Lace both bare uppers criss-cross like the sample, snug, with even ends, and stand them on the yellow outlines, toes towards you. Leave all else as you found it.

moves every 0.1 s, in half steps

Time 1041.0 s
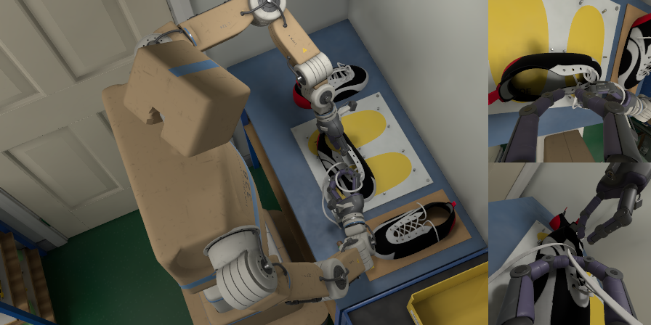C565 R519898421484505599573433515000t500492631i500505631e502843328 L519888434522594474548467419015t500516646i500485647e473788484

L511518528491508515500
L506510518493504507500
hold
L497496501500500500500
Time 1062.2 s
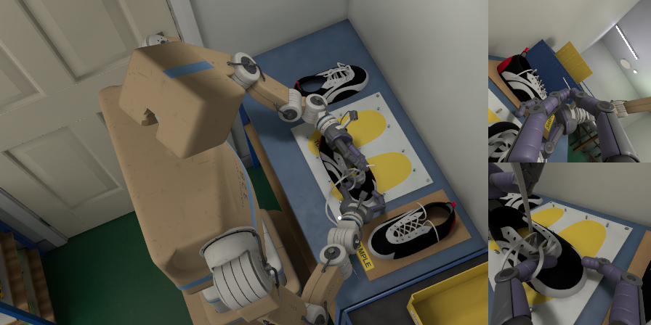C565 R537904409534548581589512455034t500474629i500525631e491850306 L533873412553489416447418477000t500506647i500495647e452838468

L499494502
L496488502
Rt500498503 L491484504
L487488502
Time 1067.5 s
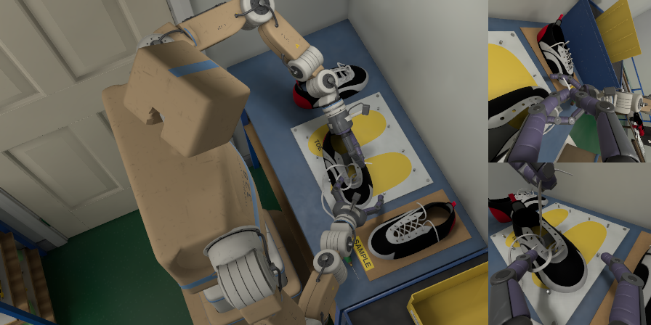C565 R532898405533550581589512457103t500440646i500559647e488849297 L531873416541552425481425437000t500506647i500495647e464801492

R505498499498498499500
R504498500498498499500
R504498500
R504498500499498502500
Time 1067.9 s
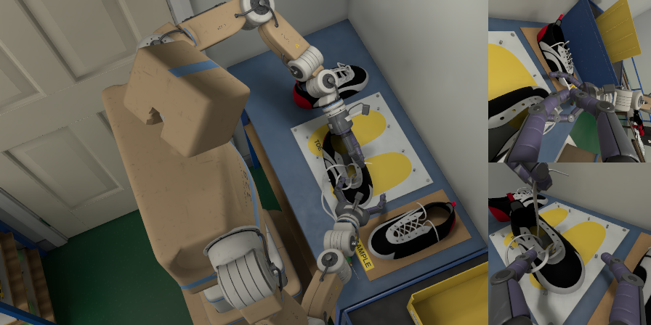C565 R533898405532550580590511458104t500439646i500559647e489849298 L531873416541552425481425437000t500506647i500495647e464801492

R505498499
R505498499497500501500
R504500500
R503498502497498501500
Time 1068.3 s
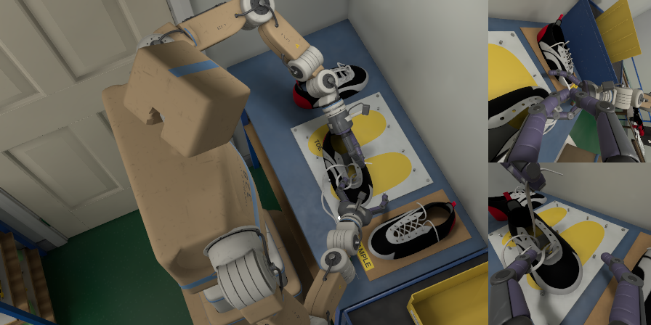C565 R535899405531552580590511458104t500439646i500559647e491848298 L531873416541552425481425437000t500506647i500495647e464801492

R504498500
R509500501
R508500502500498500500
R507500504497496501500
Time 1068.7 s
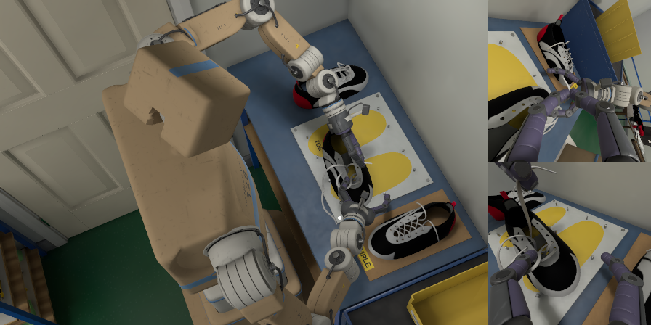C565 R536899405530552580590511459104t500439646i500559647e493848299 L531873416541552425481425437000t500506647i500495647e464801492

R506500501
R506500501
R503498499
R499494497
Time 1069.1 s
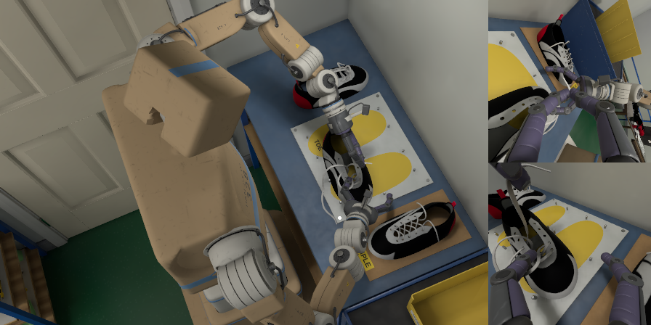C565 R538899406528553580591511460104t500439646i500559647e494847300 L531873416541552425481425437000t500506647i500495647e464801492

R495492492
R494492491
R492492490
R492490490500498500500
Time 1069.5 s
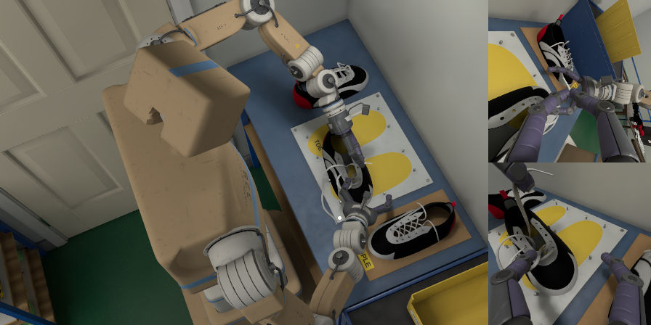C565 R537898404528553580591511460104t500439646i500559647e494847298 L531873416541552425481425437000t500506647i500495647e464801492

R492492490
R491492492
R491492492e505496491
R492492490
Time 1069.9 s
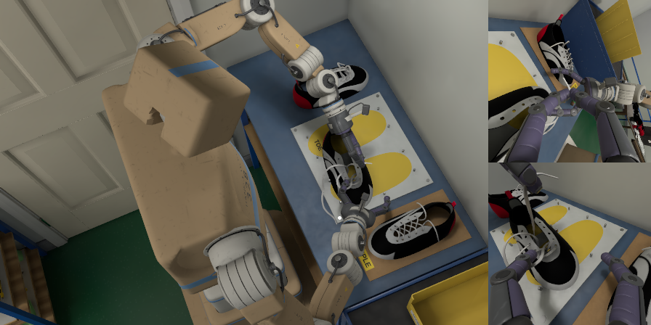C565 R535897403528554580591511461104t500439646i500559647e494846296 L531873416541552425481425437000t500506647i500495647e464801492

R491492492
R491492492
R491492492
R492492490
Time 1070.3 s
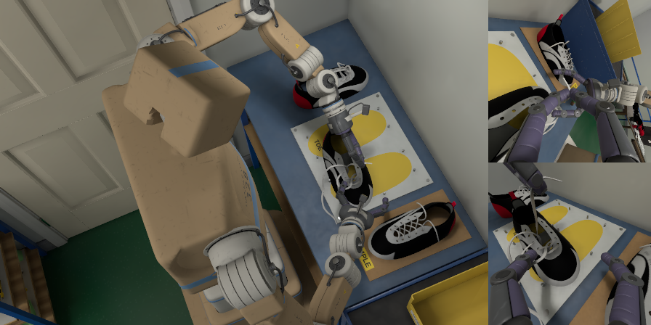C565 R534896401528554580591511461104t500439646i500559647e493846294 L531873416541552425481425437000t500506647i500495647e464801492

R491492492
R491492495
R493494496
hold
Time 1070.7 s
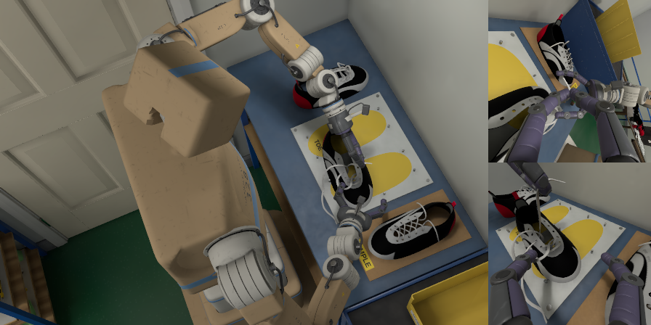C565 R533895400528554580591511461104t500439646i500559647e492846292 L531873416541552425481425437000t500506647i500495647e464801492

hold
hold
R498498499
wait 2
R497498501500502500500t500511500i500491500
R499498502500504500500t500513500i500488500
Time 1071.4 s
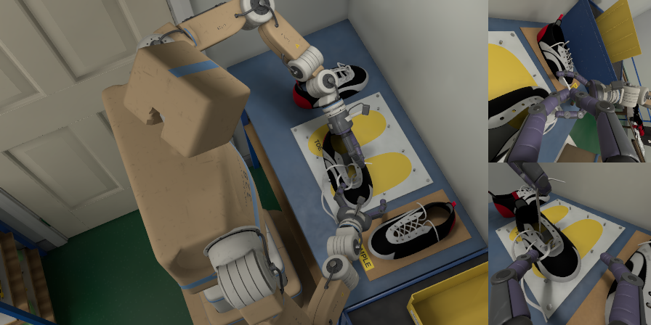C565 R533895400528554580591511460094t500445646i500555647e492846292 L531873416541552425481425437000t500506647i500495647e464801492

R499498502501504498500i500488500
R499500502501506498500t500506500i500488496
R499500502503506499500i500488491
R499500502503508499500t500504500i500487486
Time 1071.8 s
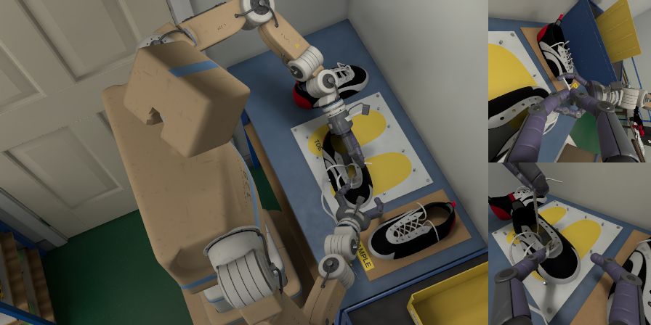C565 R533895400532552579589511457069t500453646i500539641e490847293 L531873416541552425481425437000t500506647i500495647e464801492

R501500503504508498500t500506495i500488487
R501500503502508497500t500508491i500489492
R501500503503508499500t500509489i500497497
R499500502503510499500t500511488i500495499
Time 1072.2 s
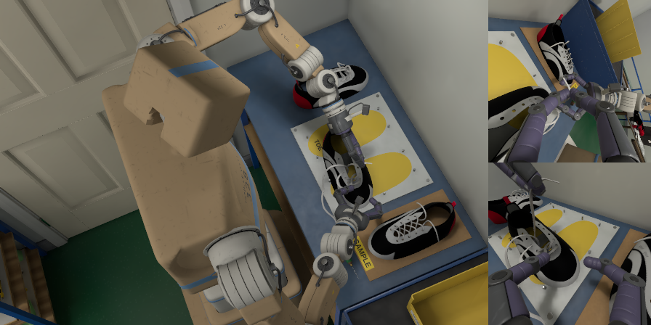C565 R534896401537551578587512452048t500464636i500528631e488848294 L531873416541552425481425437000t500506647i500495647e464801492

R501500503504510498500t500509492i500497500
R500502504502508497500t500507496
R500502504501508498500t500505499
R498502503503508499500t500495505i500496499
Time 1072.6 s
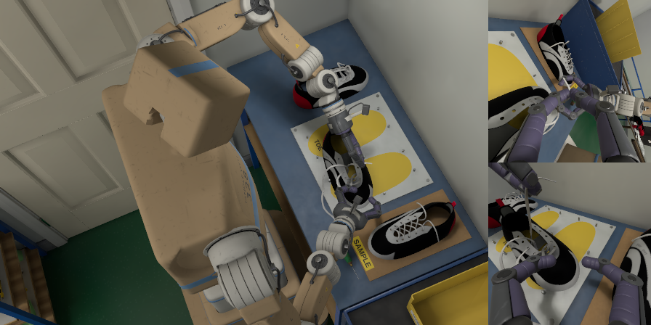C565 R534897402542549576584511447036t500473630i500525631e484850296 L531873416541552425481425437000t500506647i500495647e464801492

R501502503503508499500t500494503i500499500
R500504504503506499500t500503499i500501500
R500504504501504498500i500502500
R500504504501504498500t500506497i500501500
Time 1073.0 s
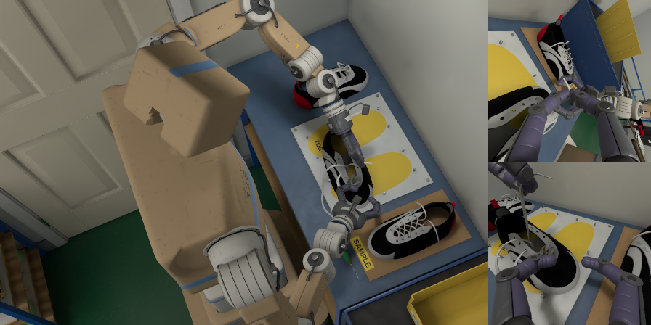C565 R535898403545547575582511444035t500474631i500525630e482851298 L531873416541552425481425437000t500506647i500495647e464801492

R500506504501504498500
R500508504
R499510506
R499514509
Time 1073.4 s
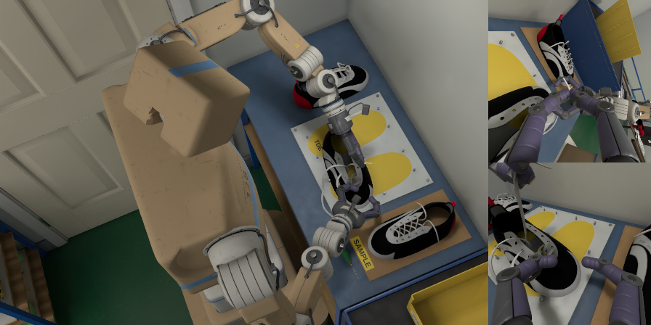C565 R535900404547547575581511442034t500474630i500525630e481852301 L531873416541552425481425437000t500506647i500495647e464801492

R499516509
R499516506
R498510503
R498504503
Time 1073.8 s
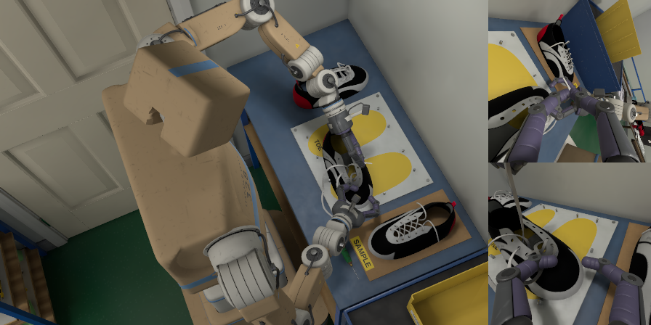C565 R535904406547547575581511442034t500475630i500525630e481852303 L531873416541552425481425437000t500506647i500495647e464801492

hold
R498500499
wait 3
R498500499
R498502499t500499501
hold
R498502499
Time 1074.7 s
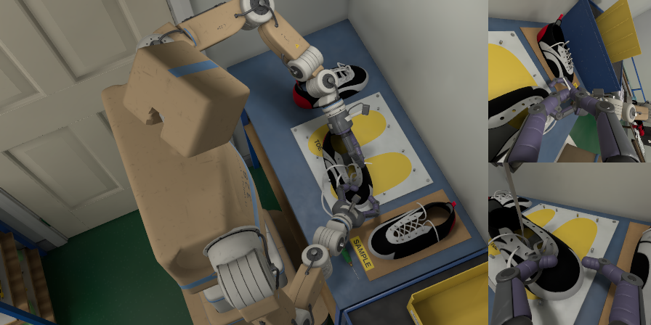C565 R535904406546547575581512443034t500474630i500525630e481852304 L531873416541552425481425437000t500506647i500495647e464801492

hold
R498502499
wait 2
R498502499 L502490489497504498500
R498504499 L505482477494508494500
L506474466491512488500
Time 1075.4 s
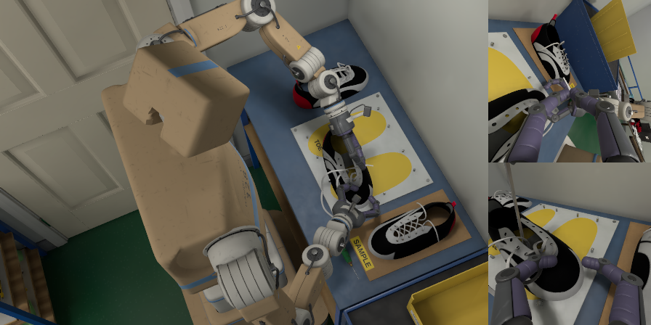C565 R535904406546547575581512443034t500474630i500525630e481852304 L532871413539549422476423440000t500506647i500495647e465801491

L508468460489516484500
L510464457488518485500
Rt500501500 L511462455486518484500
R498504499 L510466457488516485500
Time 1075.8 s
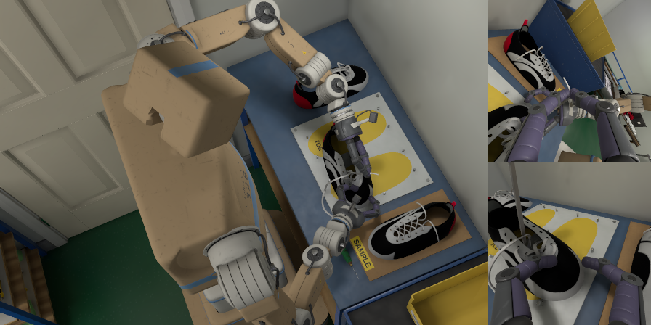C565 R535904406546547575581512443034t500474630i500525630e481852304 L534864404534537414461422451000t500506647i500495647e467803486

L508468460488514485500
L505474468491512488500
L506476475494508491500i500531481
Rt500498501 L505480484496504495500
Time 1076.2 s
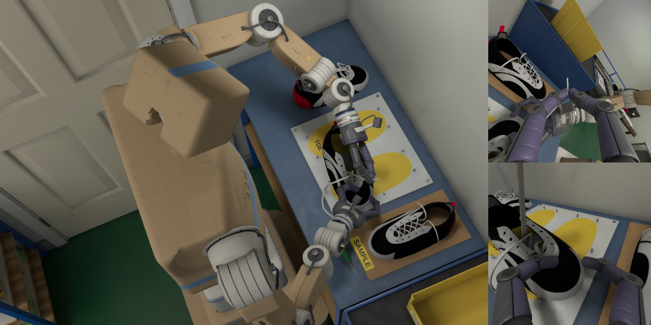C565 R535904406546546576581513443032t500476629i500525630e481852304 L535861399529531410453422458000t500504646i500494648e470805482

R497504501t500498502
Rt500497502
R495504501
Rt500497502
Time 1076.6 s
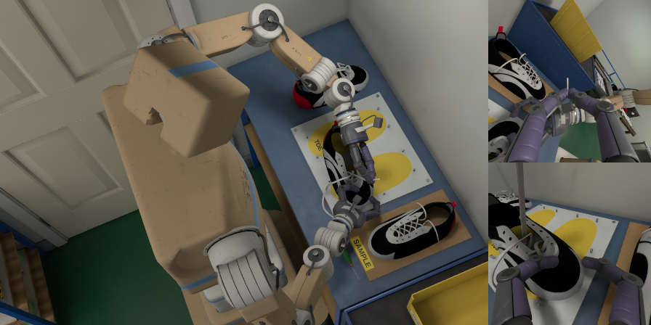C565 R535904405546547576581513443032t500476629i500525630e481852303 L535860398529531410453422458000t500504646i500494648e470805482

R496502502t500496502
L500492496
Rt500496503
Rt500496503
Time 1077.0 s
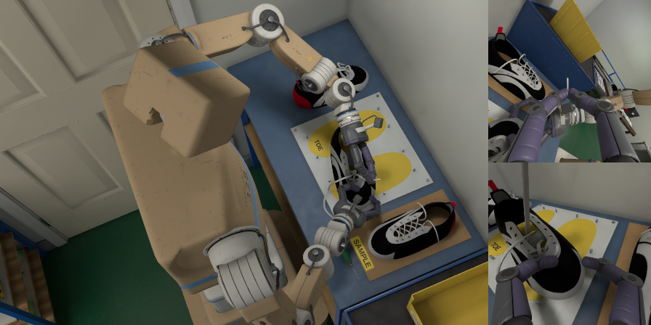C565 R536904405546547575581512443033t500476630i500525630e481852303 L536860398529531409453422458000t500504646i500494648e470805482

Rt500496503
hold
Rt500495502
hold
L497498501
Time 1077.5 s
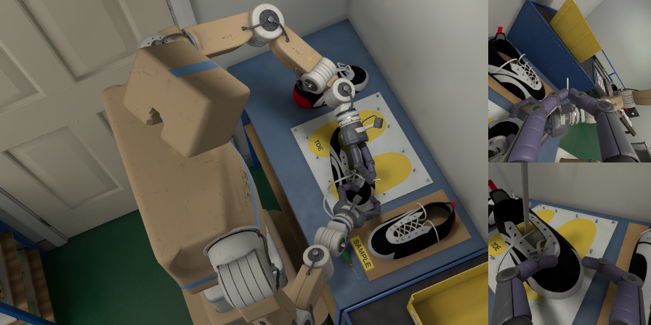C565 R536903405546547575581512443034t500475630i500525630e481852303 L535860398529531409453422458000t500504646i500494648e470805482

L496508507
L493516512
L493516512
Rt500499501 L492512509
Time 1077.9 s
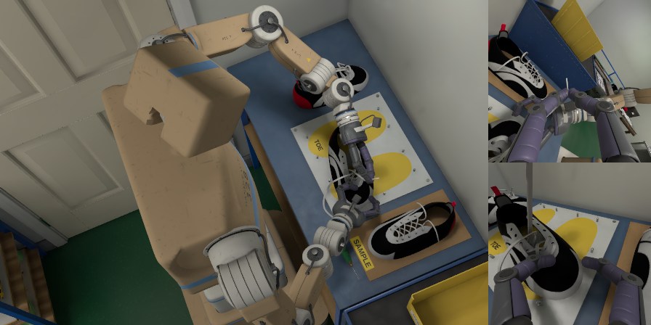C565 R535904406546547575581512443037t500471632i500525630e481852304 L535863400529530409452422459000t500504646i500494648e469807482

R498502499 L494508506
Rt500501500
R498502499t500502499
R498504499t500502499
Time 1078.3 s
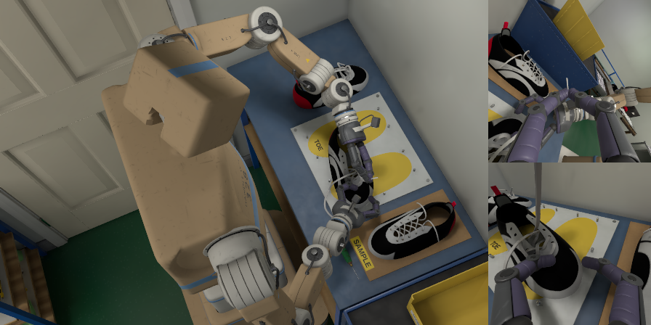C565 R535904406546547575581512443037t500472631i500525630e481852304 L534864401530530409452422459000t500504646i500494648e468808482

Rt500502499
Rt500502499
R499504497502500504500
R498504499507500516500t500502500
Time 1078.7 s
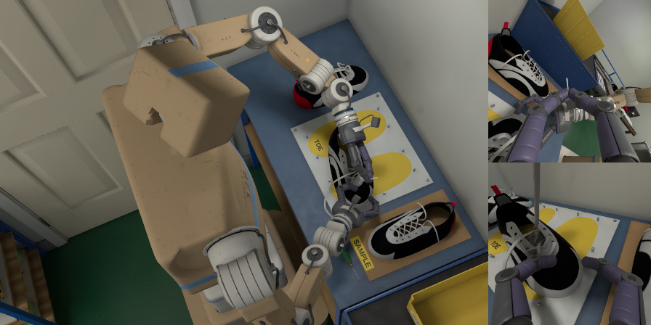C565 R535905406546547576581513443035t500474630i500525630e481852304 L534864401530530409452422459000t500504646i500494648e468808482

R498506499508502529500t500502500
R498506499511500535500
R498504499512500531500
R498502499507500519500
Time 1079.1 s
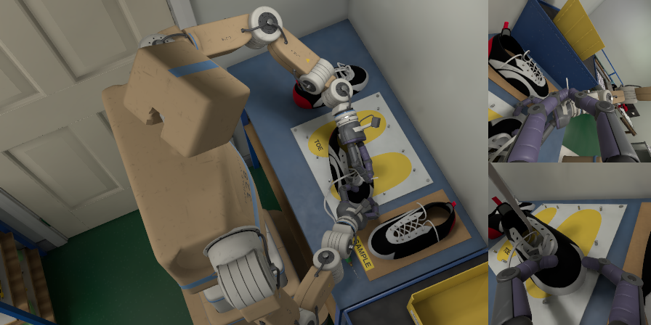C565 R535907406536549579576535444033t500475630i500525630e484852304 L534864401530530409453422459000t500504646i500494648e468808482

R497498501503500507500
hold
hold
Rt500499500
hold
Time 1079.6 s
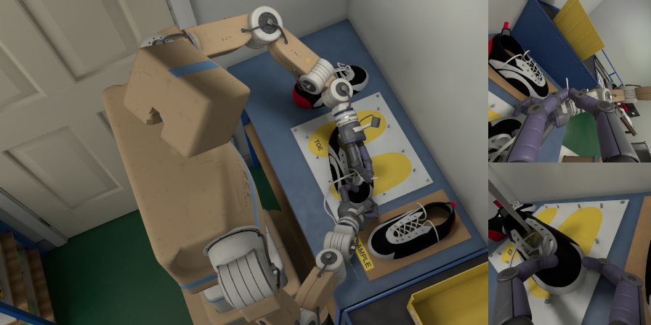C565 R534907406535549580574538445033t500475630i500525630e484852304 L534864401530530409452422459000t500504646i500494648e468808482

hold
R497496501
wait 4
R498500499
R498504499
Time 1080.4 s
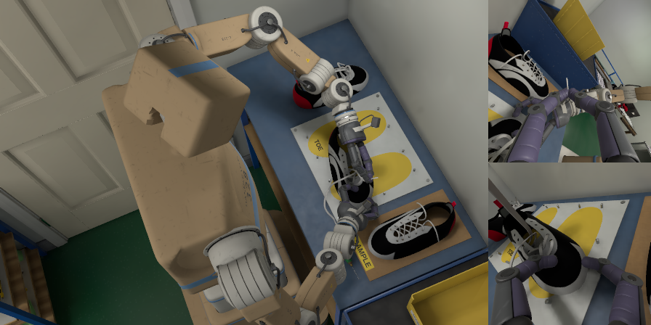C565 R534907406535549580574538445034t500474630i500525630e484852304 L534864401530530409452422459000t500504646i500494648e468808482

R498506499
R498506499
Rt500500501
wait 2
Rt500501502 L498496499
L499492497
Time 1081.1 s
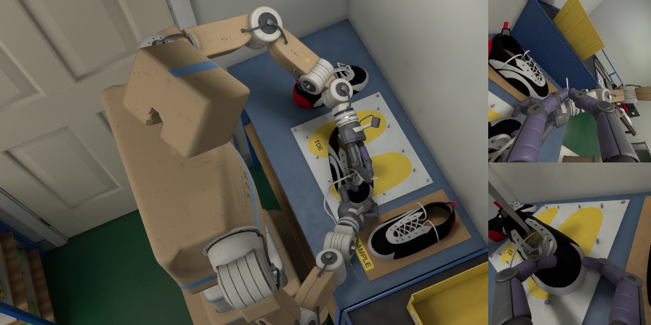C565 R535907406534548580574538445035t500474629i500525630e484852304 L534864401530530409453422459000t500504646i500494648e469808482

L500490496
L501490494
L501490494
R498504499 L501488494
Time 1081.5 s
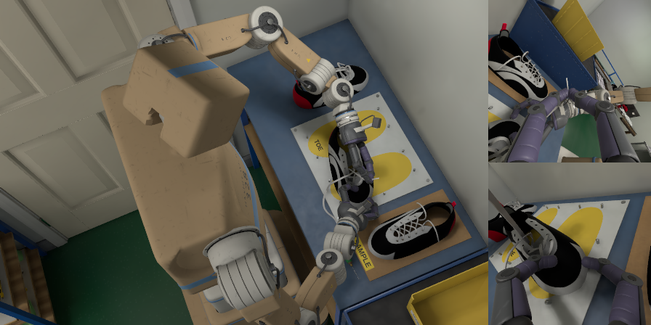C565 R534907406534548580574538445034t500474630i500525630e484852304 L535863400530530409453422458000t500504646i500494648e469807482

L500488493
L499488495
L497498501
R498502499
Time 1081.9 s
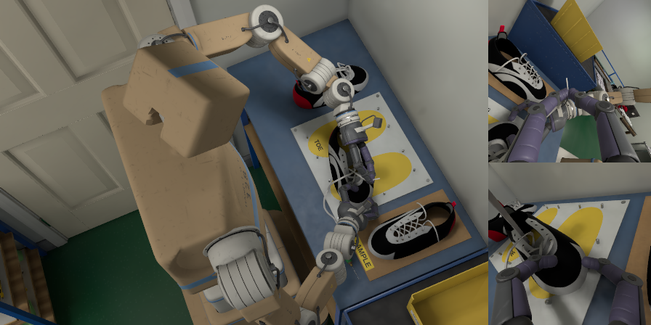C565 R534907406534549580575538445034t500474630i500525630e484852304 L535862399530530409452422458000t500504646i500494648e469807482

Rt500501502
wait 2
Rt500500501
hold
L497500501
L496502502
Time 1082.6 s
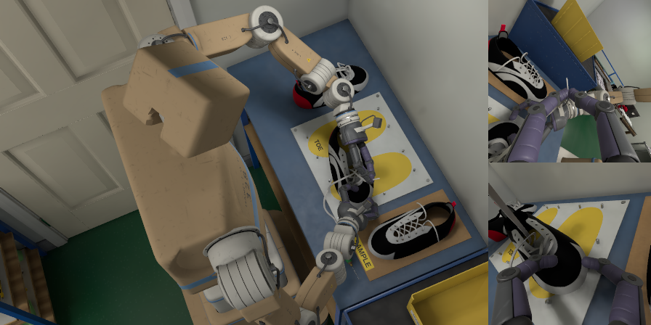C565 R534907406534549580575538445034t500475630i500525630e484852304 L535862399530530409453422459000t500504646i500494648e469807482

Rt500500501
hold
hold
R498494503
R497488505
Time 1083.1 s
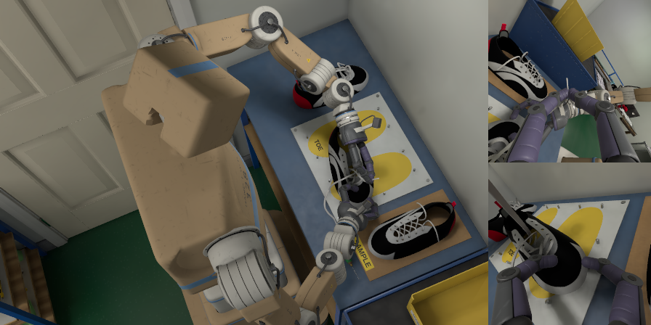C565 R534907406534549580574538445034t500475631i500525630e484852304 L535863400530530409453422459000t500504646i500494648e469807482

R500482504t500499500
R502478497t500500499
R507482485
R510490480
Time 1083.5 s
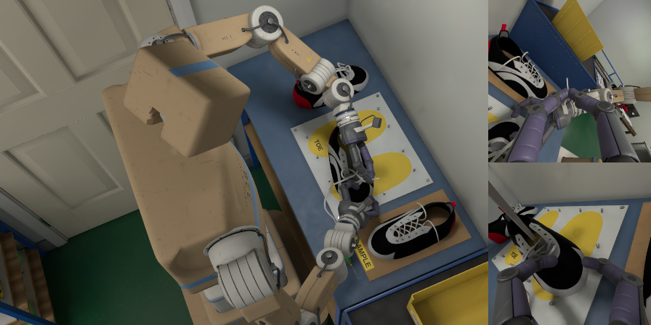C565 R535903406535549580574538445034t500475630i500525630e484851302 L535863400530530409452422459000t500504646i500494648e469807482

R511498478
R508500484
hold
hold
